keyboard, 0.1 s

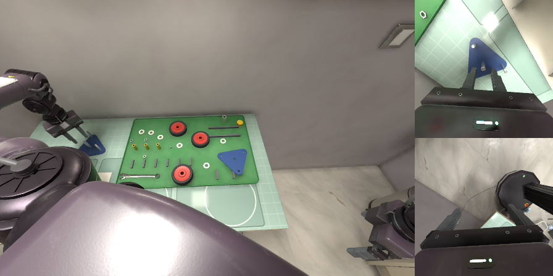R 408 500 50, -1 100 0, -70 0 -71, 110. L -563 585 423, 0 100 0, -69 0 -72, 34. Base. Head 30 54. Camera 1472, 0 81 59, 100 0 0

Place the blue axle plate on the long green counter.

L> d1 f10 w1
